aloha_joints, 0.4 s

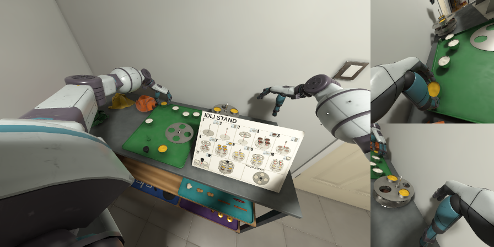R joints 96 11 -68 50 90 -50 -30, 960 104 194, 11 18 -98, 52 83 21, 119, tips 21 -14 152, 30 130 154, 6 130 154. L joints 83 70 -77 47 129 -61 -76, 685 771 47, 1 0 -100, -80 60 -1, 47, tips 21 -23 153, 34 -91 155, 9 -91 154. Torso joints 505. Base. Head 42 43. Camera 160 55 629, 54 49 -69, 67 -74 0
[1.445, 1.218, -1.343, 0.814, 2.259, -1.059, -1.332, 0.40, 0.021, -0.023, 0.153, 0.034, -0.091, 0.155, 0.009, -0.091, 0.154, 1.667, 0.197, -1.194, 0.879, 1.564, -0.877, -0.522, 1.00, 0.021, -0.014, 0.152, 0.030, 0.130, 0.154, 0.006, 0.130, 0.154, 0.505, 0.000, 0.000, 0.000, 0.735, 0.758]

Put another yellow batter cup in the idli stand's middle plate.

[1.490, 1.240, -1.338, 0.910, 2.192, -1.052, -1.231, 0.27, 0.022, -0.042, 0.150, 0.033, -0.080, 0.153, 0.008, -0.083, 0.152, 1.666, 0.196, -1.193, 0.876, 1.565, -0.877, -0.525, 1.00, 0.021, -0.014, 0.152, 0.030, 0.130, 0.154, 0.006, 0.130, 0.155, 0.505, 0.000, 0.000, 0.000, 0.735, 0.757]
